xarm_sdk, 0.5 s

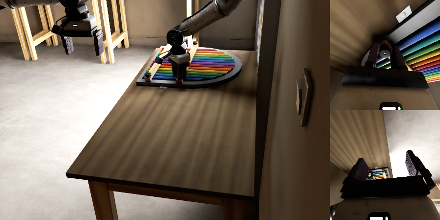R 443 73 298, 0 0 -100, 0 -100 0, 94. L 82 300 57, 0 0 -100, -77 -64 0, 33. Base. Camera 1387 594 669, -83 -23 -50, -24 97 -6
right.set_servo_cartesian([442.9, 73.5, 297.9, 180.0, 0.0, 0.0])
right.set_gripper_position(850)
left.set_servo_cartesian([82.0, 300.5, 57.0, 179.9, 0.1, -50.0])
left.set_gripper_position(296)
base.move(0.0, 0.0, 0.0)

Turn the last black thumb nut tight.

right.set_servo_cartesian([442.6, 73.7, 297.8, 180.0, 0.0, 0.0])
left.set_servo_cartesian([81.6, 301.0, 57.1, 180.1, -0.2, 13.7])
